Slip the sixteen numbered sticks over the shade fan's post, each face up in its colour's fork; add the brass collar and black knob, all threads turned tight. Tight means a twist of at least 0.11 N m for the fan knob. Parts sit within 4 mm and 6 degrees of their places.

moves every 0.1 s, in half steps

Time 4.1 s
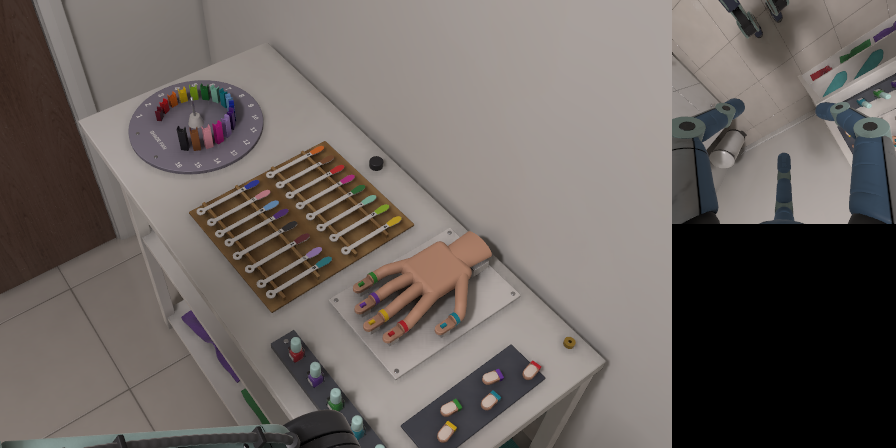C550 R500696296499600500553501585083t500444646i540523646m460523646e434583265

R529592478501556497500t500509500i490494491m510494491
R524580482501532497500t500509500i488493487m512493487
R518562486t500512496i490494491m510494491
R510534491t500512492i490494495m510494495
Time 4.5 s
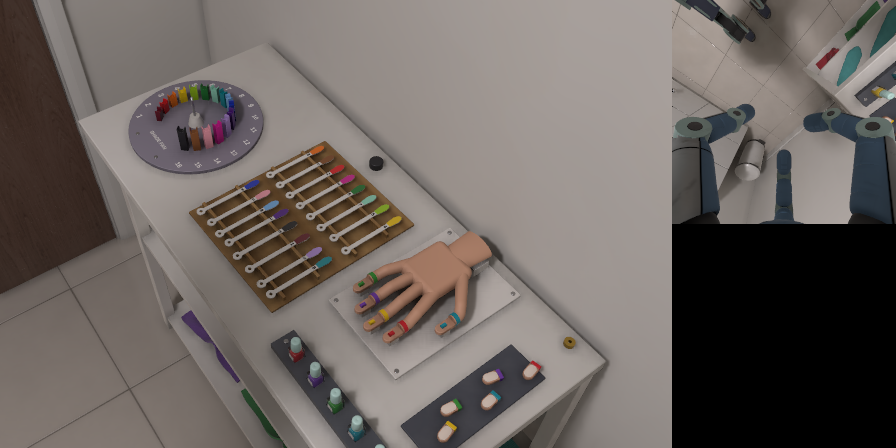C550 R505711292500600500569500573053t500457644i526515634m474515634e446587269

R503510497500500500500t500512489i491495498m509495498
R500500500t500512490i495497499m505497499
Rt500510494i495497500m505497500
Rt500507497i496497500m504498500
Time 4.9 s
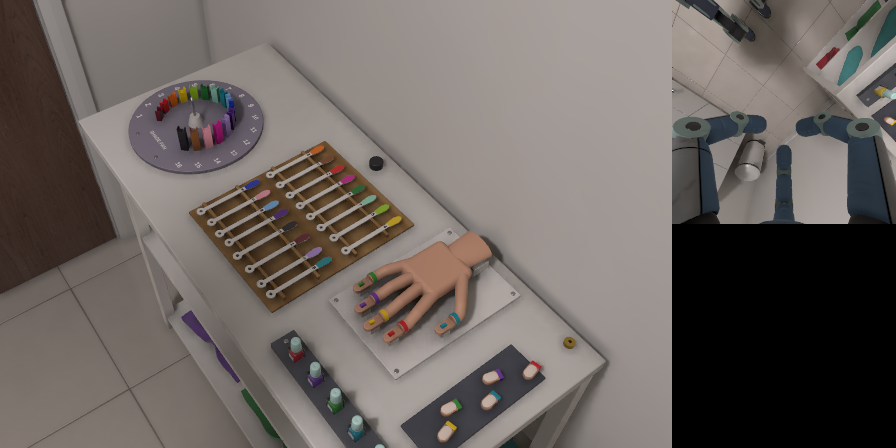C550 R505712292500600500569500573032t500472633i519511633m481511633e447588269

Rt500505499m504498500
Rt500505500i498499500
Rt500505500
Rt500503499i498499499m501499499 B500501500
